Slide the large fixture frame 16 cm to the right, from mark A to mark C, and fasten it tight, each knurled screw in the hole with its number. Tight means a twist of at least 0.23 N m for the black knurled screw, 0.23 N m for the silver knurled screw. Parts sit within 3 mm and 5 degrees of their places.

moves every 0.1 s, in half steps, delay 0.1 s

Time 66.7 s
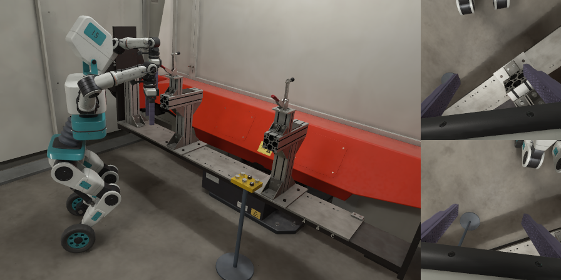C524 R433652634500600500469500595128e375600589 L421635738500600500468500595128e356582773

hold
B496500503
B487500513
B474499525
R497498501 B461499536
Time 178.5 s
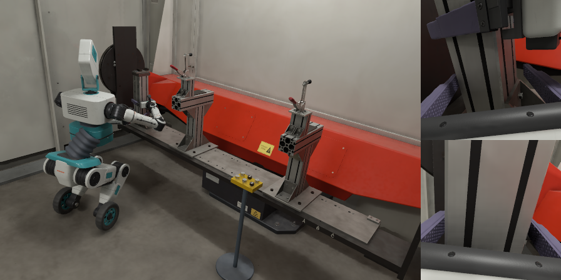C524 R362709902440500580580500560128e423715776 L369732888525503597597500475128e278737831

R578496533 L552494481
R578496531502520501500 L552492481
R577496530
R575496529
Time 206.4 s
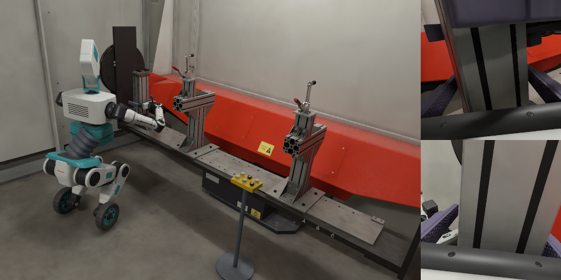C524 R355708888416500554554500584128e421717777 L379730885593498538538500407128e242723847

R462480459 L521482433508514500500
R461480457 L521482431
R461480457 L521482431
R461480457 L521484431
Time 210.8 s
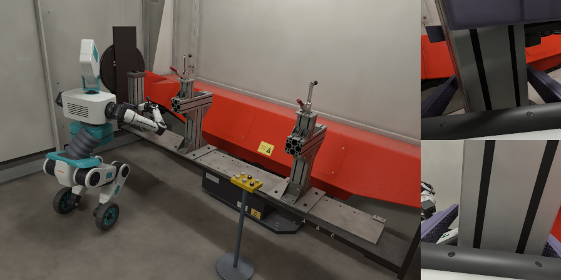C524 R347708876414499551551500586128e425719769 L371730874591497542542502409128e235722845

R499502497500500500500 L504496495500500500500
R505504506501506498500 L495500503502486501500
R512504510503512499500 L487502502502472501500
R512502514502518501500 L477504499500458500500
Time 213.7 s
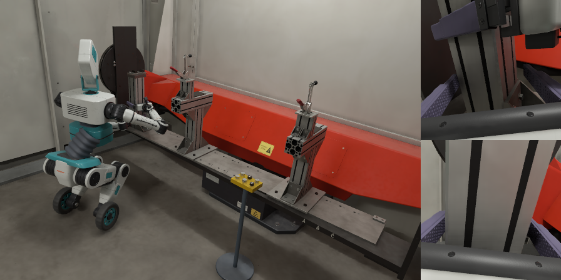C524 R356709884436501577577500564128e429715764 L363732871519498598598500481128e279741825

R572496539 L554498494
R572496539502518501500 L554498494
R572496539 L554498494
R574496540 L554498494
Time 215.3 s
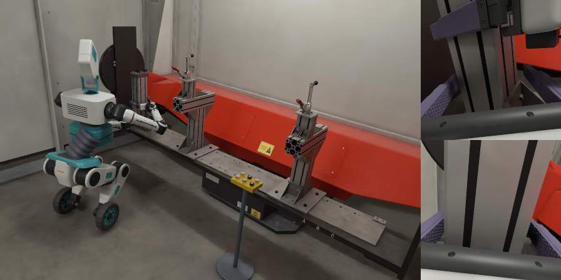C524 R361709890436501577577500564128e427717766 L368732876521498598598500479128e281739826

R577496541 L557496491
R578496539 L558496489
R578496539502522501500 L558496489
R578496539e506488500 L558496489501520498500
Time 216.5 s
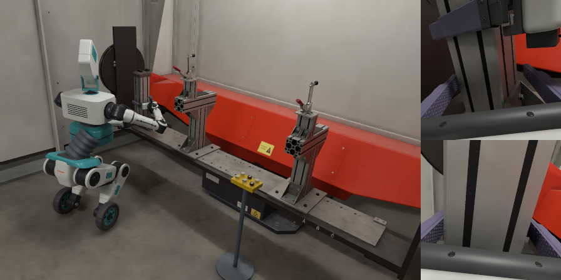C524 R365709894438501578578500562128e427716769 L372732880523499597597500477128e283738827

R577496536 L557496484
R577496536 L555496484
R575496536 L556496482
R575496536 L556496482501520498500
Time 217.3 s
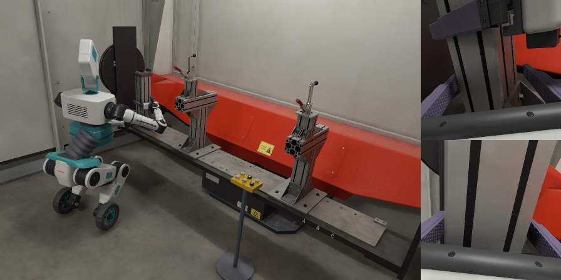C524 R368709896439501579579500561128e426716769 L375732882524498597597500476128e284737828

R575496534 L555496479
R575496534 L555496479
L555496479
R574496531
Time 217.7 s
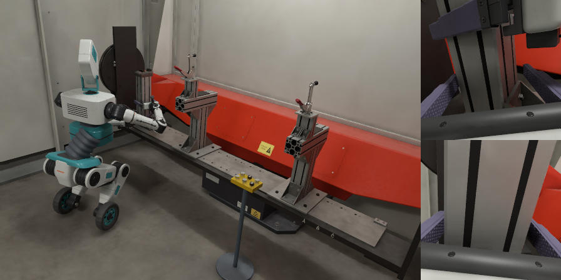C524 R368709897439501579579500561128e426716770 L375732883525498597597500475128e285736828

R574496531 L553496477499520497500
L551496476
hold
hold
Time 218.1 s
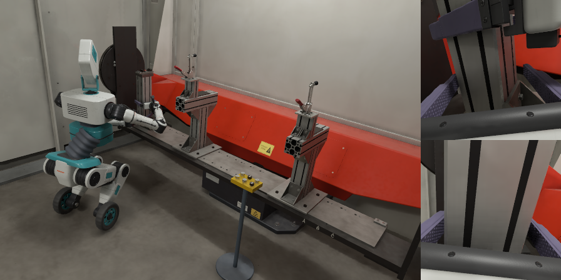C524 R369709897439501579579500561128e426716770 L376732884526499596596500474128e284736828

hold
R535496515502510501500 L525498487500508500500e505494504
R505498506500500500500 L505498497500504500500
R496498501500494500500 L503498505500518500500
R494498494500490500500 L507498511501534498500
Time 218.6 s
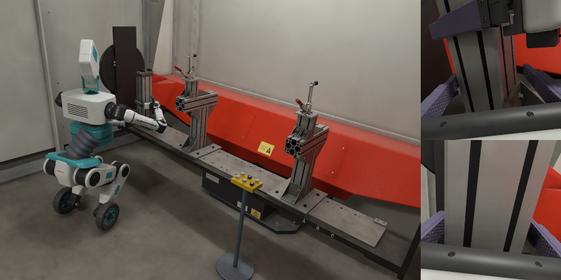C524 R369709897439501579579500561128e426716771 L376732884526499597597500474128e284736829

R484498491500486500500 L509498518501548498500
R478500491500482500500 L513498519500556500500
R478498489502480501500 L517498514500560500500
R481498486502478501500 L522498509501564498500
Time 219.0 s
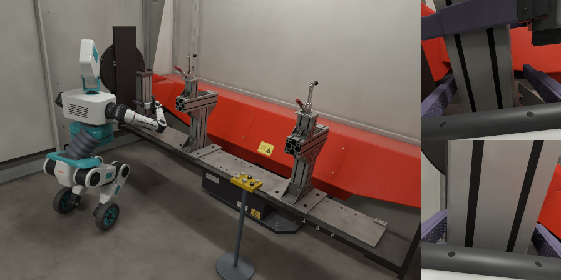C524 R366709896431501572572500569128e424716773 L378732887555499583583500445128e266734839

R486498483500480500500 L525500506501562498500
R489498482499482502500 L525500501502558501500
R493500483499484502500 L525500495502550501500
R493500487500488500500 L519502493499538502500
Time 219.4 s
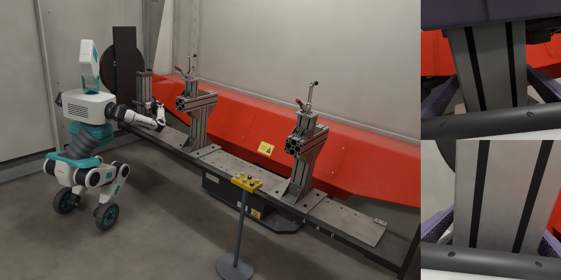C524 R362708892420500560560500580128e421716777 L383731888586497550550500414128e250726846

L510504495499522502500
R499500497500498500500
R500500500
hold
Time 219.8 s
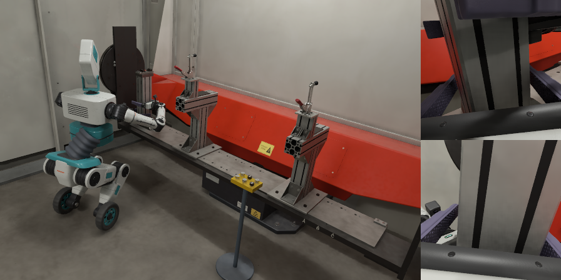C524 R361708890417500556556500583128e421716778 L385732887594498533533500406128e250729844

hold
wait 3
R499500502
hold
hold
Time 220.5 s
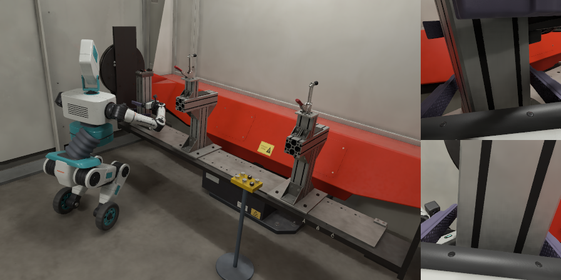C524 R361708891417500556556500583128e421716778 L385732887594498533533500406128e250729844

hold
R494498492502498501500 L502496488502502501500
R488494484504494501500 L506492475
R485490481504494499500 L510488468504504499500
R478486476504492499500 L513484458506508500500
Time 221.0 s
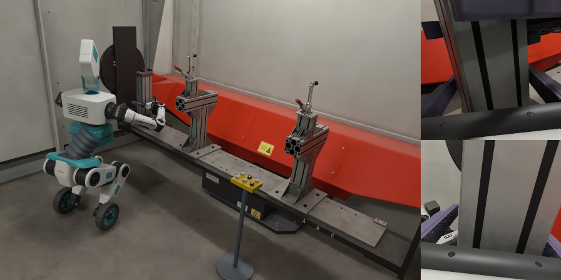C524 R361708890416499555555499584128e420716778 L385731887594498534534500406128e249727845

R473482473506492500500 L517480451507510498500
R469480472507490498500 L519478445
R466478468 L520476441509510499500
R464478466509490499500 L520476437
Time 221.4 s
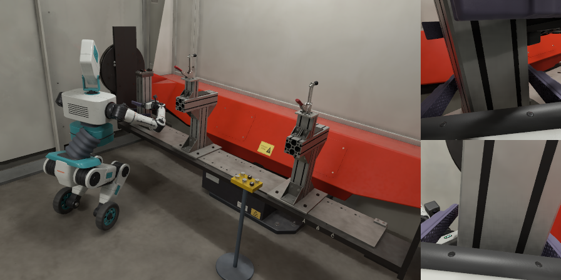C524 R361708890416499555555500584128e421716778 L385731887594498534534500406128e249727845

R463478463 L518476434
R462478461509488499500 L518476434
L519476433
R462478461 L519478433
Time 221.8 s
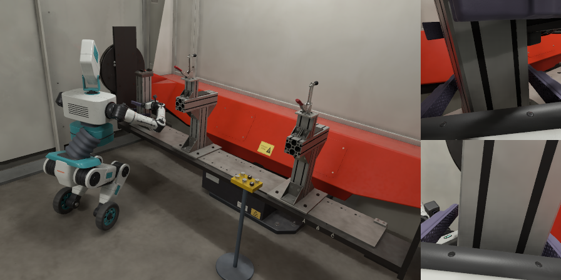C524 R361708890416499555555500584128e421716777 L385731887594498534534500406128e248726846

R462480461 L519478433
R464480462
R464480462 L521480433
R464480460 L519478433
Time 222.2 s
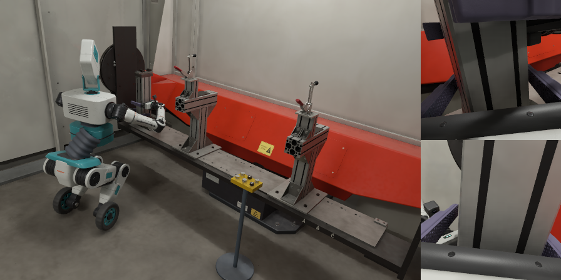C524 R360708889416499555555500584128e421717777 L384731886594498535535500406128e247725846

R462480459509488499500 L519480433509512499500
R464480460 L521480433
R464480462 L521480433
R464480462 L521480433
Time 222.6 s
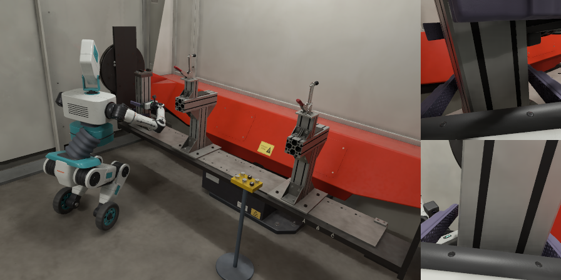C524 R359708888416499554554500584128e422717776 L383731885593497536536500407128e247726846

R464480460509488497500 L521480433
R464480460 L521480433
R464480460509488499500 L521480433508512500500
R464480460 L521480433
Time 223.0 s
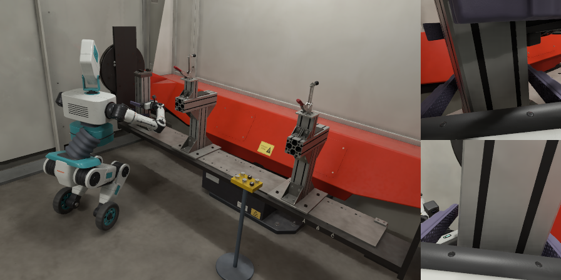C524 R359708887416499554554500584128e422717775 L383731884593497536536500407128e246725846

R464482460 L521482433
R464482460 L521482433
R464482460 L521482433
R464482460 L521482433
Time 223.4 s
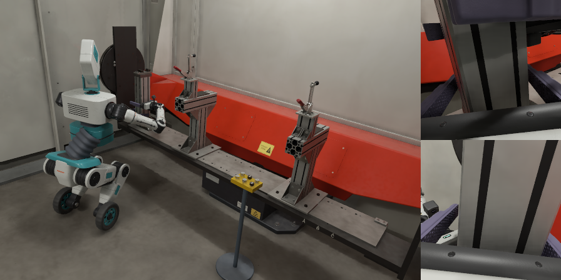C524 R358708886416499554554500584128e422717775 L382731883593497537537500407128e245724846

R464482460 L521482433
R464482460 L521482433
R464482460 L521482431
R464482460 L521482433
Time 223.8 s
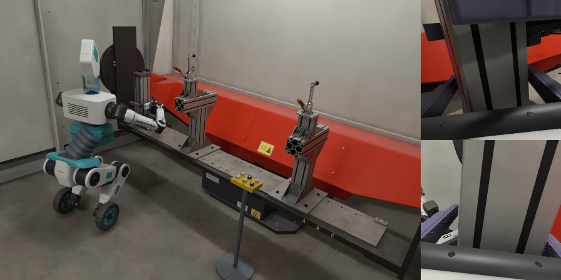C524 R357708885416499554554500584128e423717774 L382730883593497537537500407128e245724846

R464482460 L521482431
R463482457 L521482431
R463482457509488499500 L521482431
R463482457 L521482431
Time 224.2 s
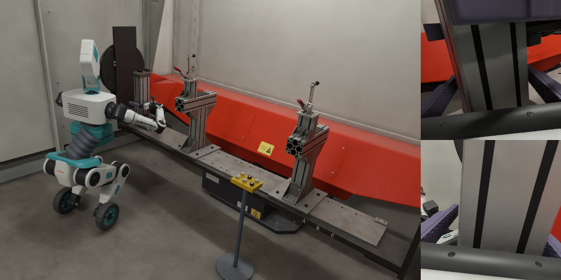C524 R357708885416499554554500584128e423718774 L381730882593497537537500407128e244724847

R463482457 L521482431508514500500
R463484457 L521482431
R463484457 L521482431
R463484457 L521484431509514499500
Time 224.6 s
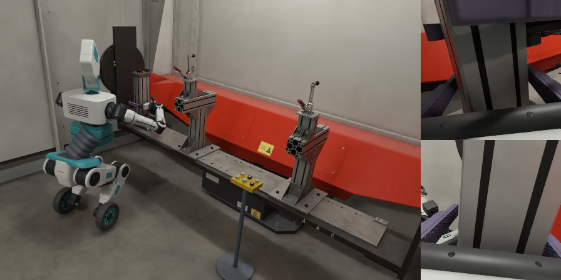C524 R356708884415499553553500585128e423718773 L380730881593498537537500407128e243723847

R465484458 L521484431
R464484455 L521484431508514500500
R464484455508488496500 L519484431
R464484455 L520484429
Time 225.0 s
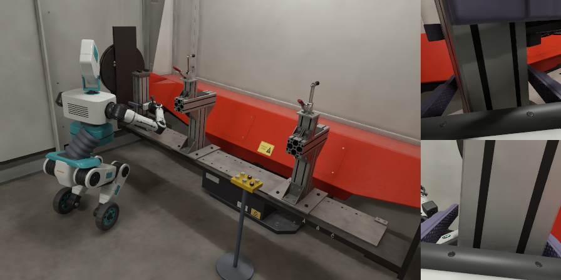C524 R356708883415499553553500585128e423718772 L380730880592497538538501408128e243724846

R462484455509486499500 L520484429
R462484455 L520484429
R462484455 L518484428
R462484453 L518484428508514500500
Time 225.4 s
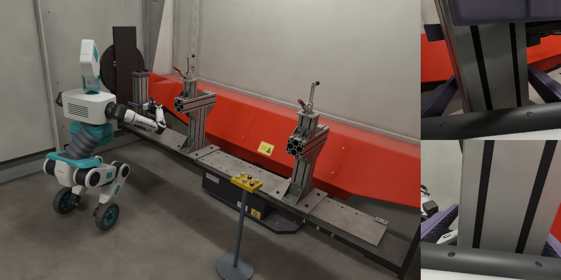C524 R355708882415499552552500585128e423718772 L379730879592497538538501408128e242724846

R462484453 L518484428
R460484452 L519484426
R461484450 L519484426
R461484450 L519484426
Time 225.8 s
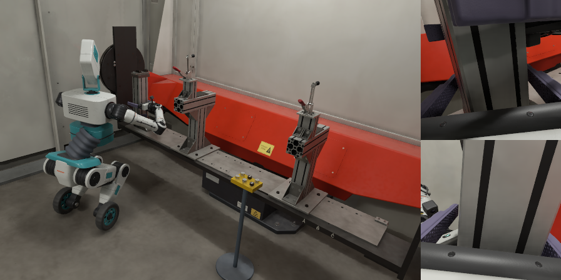C524 R355707881415499552552500585128e424719771 L378730878592497538538501408128e241723846

R461486450 L517484426
R461486450 L519484426
R461486450 L519486426
R461486450508486496500 L519486426508514500500
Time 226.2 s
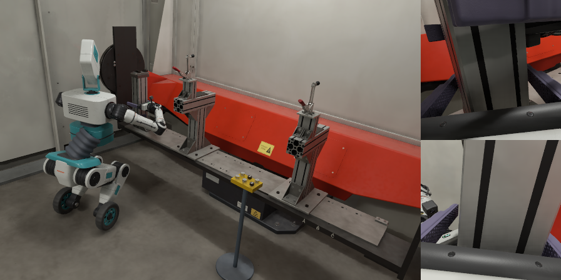C524 R354707880415498552552500585128e424719770 L377730877592497539539501408128e240723846

R462486448 L519486426
R460486448 L517486424506514500500
R460486448 L519486424
R462486448 L519486426508514500500
